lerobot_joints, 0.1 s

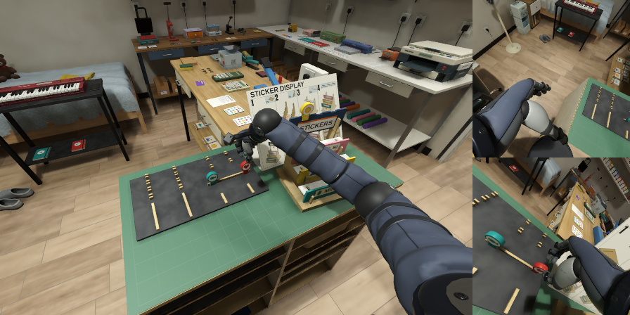R joints 50 38 -42 93 38 -79 28, 638 -247 92, 0 -7 -100, 100 9 0, 23, tips 15 28 124, 24 66 125, 6 66 125, -10 40 66, -22 39 59. L joints 72 94 -28 131 100 -95 108, 375 333 361, 24 -58 -77, -59 -72 36, 96, tips 15 12 123, 21 -106 124, 4 -106 125, -13 -107 122, -28 -104 102. Torso joints 703. Base. Head -20 41. Camera 129 -28 572, 71 -25 -66, -34 -94 0
{"right_j1.pos": 50.4, "right_j2.pos": 38.2, "right_j3.pos": -42.1, "right_j4.pos": 92.7, "right_j5.pos": 37.9, "right_j6.pos": -78.8, "right_j7.pos": 27.8, "right_grip.pos": 24, "right_thumb_x.pos": 15.3, "right_thumb_y.pos": 28.1, "right_thumb_z.pos": 123.8, "right_index_x.pos": 23.5, "right_index_y.pos": 66.2, "right_index_z.pos": 125.1, "right_middle_x.pos": 6.4, "right_middle_y.pos": 66.0, "right_middle_z.pos": 125.3, "right_ring_x.pos": -9.7, "right_ring_y.pos": 40.2, "right_ring_z.pos": 65.6, "right_little_x.pos": -21.6, "right_little_y.pos": 39.3, "right_little_z.pos": 59.2, "left_j1.pos": 72.1, "left_j2.pos": 93.5, "left_j3.pos": -28.2, "left_j4.pos": 130.5, "left_j5.pos": 100.4, "left_j6.pos": -95.2, "left_j7.pos": 107.6, "left_grip.pos": 100, "left_thumb_x.pos": 15.0, "left_thumb_y.pos": 12.0, "left_thumb_z.pos": 123.1, "left_index_x.pos": 21.1, "left_index_y.pos": -105.7, "left_index_z.pos": 124.2, "left_middle_x.pos": 4.0, "left_middle_y.pos": -106.2, "left_middle_z.pos": 125.3, "left_ring_x.pos": -12.6, "left_ring_y.pos": -106.9, "left_ring_z.pos": 121.5, "left_little_x.pos": -28.2, "left_little_y.pos": -104.4, "left_little_z.pos": 102.2, "t1.pos": 703.1, "forward.pos": 0.0, "left.pos": 0.0, "turn_left.pos": 0.0, "pan.pos": -19.8, "tilt.pos": 41.3}

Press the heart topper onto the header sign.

{"right_j1.pos": 49.1, "right_j2.pos": 37.9, "right_j3.pos": -42.3, "right_j4.pos": 92.2, "right_j5.pos": 36.9, "right_j6.pos": -77.0, "right_j7.pos": 28.1, "right_grip.pos": 24, "right_thumb_x.pos": 15.2, "right_thumb_y.pos": 27.9, "right_thumb_z.pos": 123.8, "right_index_x.pos": 23.4, "right_index_y.pos": 65.8, "right_index_z.pos": 125.1, "right_middle_x.pos": 6.9, "right_middle_y.pos": 66.2, "right_middle_z.pos": 125.3, "right_ring_x.pos": -9.8, "right_ring_y.pos": 40.2, "right_ring_z.pos": 65.3, "right_little_x.pos": -21.4, "right_little_y.pos": 39.3, "right_little_z.pos": 59.3, "left_j1.pos": 72.1, "left_j2.pos": 93.5, "left_j3.pos": -28.2, "left_j4.pos": 130.5, "left_j5.pos": 100.4, "left_j6.pos": -95.3, "left_j7.pos": 107.6, "left_grip.pos": 100, "left_thumb_x.pos": 15.0, "left_thumb_y.pos": 12.0, "left_thumb_z.pos": 123.1, "left_index_x.pos": 21.1, "left_index_y.pos": -105.6, "left_index_z.pos": 124.2, "left_middle_x.pos": 4.0, "left_middle_y.pos": -106.2, "left_middle_z.pos": 125.3, "left_ring_x.pos": -12.6, "left_ring_y.pos": -106.9, "left_ring_z.pos": 121.5, "left_little_x.pos": -28.2, "left_little_y.pos": -104.4, "left_little_z.pos": 102.2, "t1.pos": 703.1, "forward.pos": 0.0, "left.pos": 0.0, "turn_left.pos": 0.0, "pan.pos": -19.8, "tilt.pos": 41.3}
